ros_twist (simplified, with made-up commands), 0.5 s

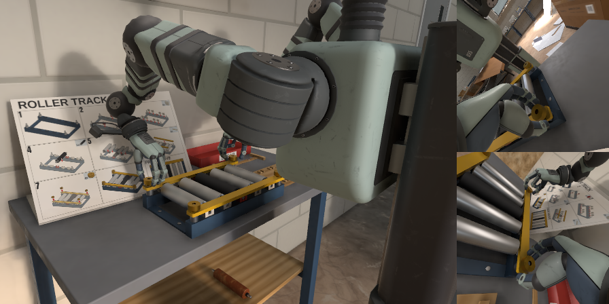R 473 -157 73, -1 0 -100, 54 84 0, 36, tips 13 15 104, 20 64 105, 5 64 105, -9 34 55. L 476 144 75, -1 0 -100, 97 25 -1, 32, tips 13 -16 105, 20 -60 106, 5 -62 105, -8 -34 55. Base. Camera -173 524 375, 67 -68 -29, -71 -71 2

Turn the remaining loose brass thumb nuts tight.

right_twist: {linear: {x: 0.001, y: 0.001, z: 0.000}, angular: {x: 0.00, y: 0.00, z: 0.00}}
right_gripper: {position: 0.037}
right_thumb: {thumb_x: 0.000, thumb_y: 0.000, thumb_z: 0.000}
right_index: {index_x: 0.000, index_y: 0.000, index_z: 0.000}
right_middle: {middle_x: 0.000, middle_y: 0.000, middle_z: 0.000}
right_ring: {ring_x: 0.000, ring_y: 0.000, ring_z: 0.000}
left_twist: {linear: {x: -0.001, y: 0.000, z: 0.000}, angular: {x: 0.00, y: 0.00, z: -0.28}}
left_gripper: {position: 0.006}
left_thumb: {thumb_x: 0.004, thumb_y: -0.044, thumb_z: -0.016}
left_index: {index_x: -0.004, index_y: 0.025, index_z: -0.009}
left_middle: {middle_x: 0.000, middle_y: 0.022, middle_z: -0.009}
left_ring: {ring_x: 0.000, ring_y: 0.000, ring_z: -0.004}
cmd_vel: {linear: {x: 0.000, y: 0.000}, angular: {z: 0.000}}
